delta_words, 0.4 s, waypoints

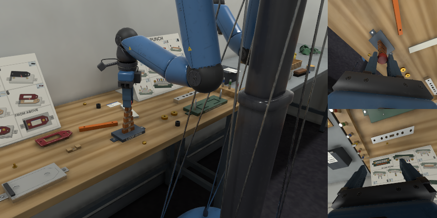R 199 302 1371, -16 97 19, -75 0 -67, 94. L -112 405 928, 0 100 0, 7 0 100, 29. Base. Camera 1380, 2 42 91, 100 -4 0

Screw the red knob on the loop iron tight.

R right 0 L right 1 cw 23 open 15 B500500500
